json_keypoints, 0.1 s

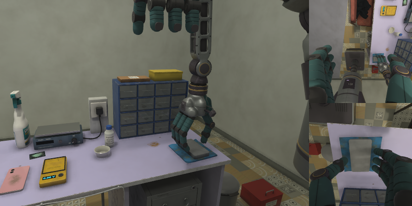R 410 -423 809, 0 0 -100, 100 7 0, 94, tips 0 -62 232, 37 60 235, 0 60 235, -37 59 235. L 738 -149 1300, 0 0 -100, 0 -100 0, 202, tips 0 120 232, 37 -117 234, 0 -117 234, -37 -117 234. Camera 925 339 1257, -36 -89 -29, -93 37 3
{"right": {"points": [410.3, -423.0, 928.5, 353.6, -426.7, 808.5, 467.0, -419.2, 808.5], "thumb": [0.0, -62.5, 232.1], "index": [36.8, 59.6, 234.6], "middle": [0.0, 59.6, 235.0], "ring": [-36.8, 59.1, 234.8]}, "left": {"points": [738.9, -149.3, 1420.1, 738.4, -259.8, 1299.9, 738.6, -38.1, 1300.4], "thumb": [0.0, 119.6, 231.8], "index": [36.8, -116.9, 234.5], "middle": [0.0, -116.9, 234.5], "ring": [-36.8, -116.9, 234.5]}}

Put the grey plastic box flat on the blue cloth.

{"right": {"points": [409.9, -423.2, 973.8, 349.8, -427.0, 854.0, 469.4, -419.1, 853.6], "thumb": [0.0, -67.1, 232.1], "index": [36.9, 64.8, 234.6], "middle": [0.0, 64.7, 235.0], "ring": [-36.9, 64.8, 234.8]}, "left": {"points": [738.5, -149.0, 1420.2, 738.3, -259.7, 1300.1, 738.5, -38.0, 1300.3]}}
